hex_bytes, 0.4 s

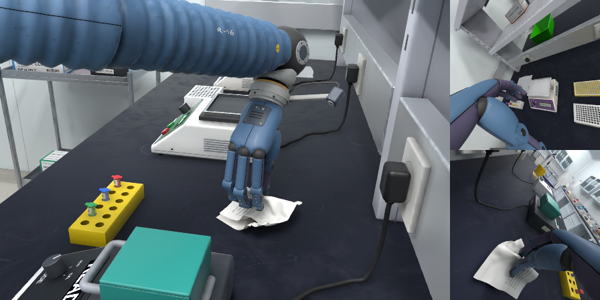R 62 338 585, 1 100 1, -47 2 -88, 9, tips 19 29 144, 23 53 143, 6 52 142, -11 53 137. L -121 0 1250, 0 100 0, -82 0 -57, 116, tips 15 27 139, 23 -111 142, 6 -111 142, -10 -112 137. Camera 373, 1 40 92, 100 -2 0

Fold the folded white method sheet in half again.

7F28057B98078017FEF048008008008008008008008008008008008007F78037FC800800800000800800800800800800800800800800800800
